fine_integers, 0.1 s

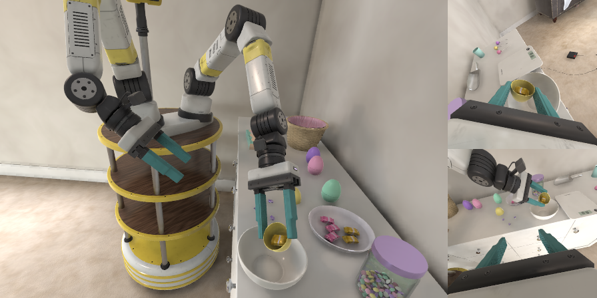R 540 -228 190, 54 55 -64, 71 -71 -1, 81. L 789 -152 117, 58 -50 -64, -81 -24 -54, 56. Camera 961 -473 474, -66 61 -44, 66 75 4
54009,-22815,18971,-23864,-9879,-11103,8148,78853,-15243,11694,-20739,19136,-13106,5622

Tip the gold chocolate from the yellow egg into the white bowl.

54012,-22813,18967,-23868,-9877,-11100,8148,78815,-15196,11633,-20741,19139,-13097,4669
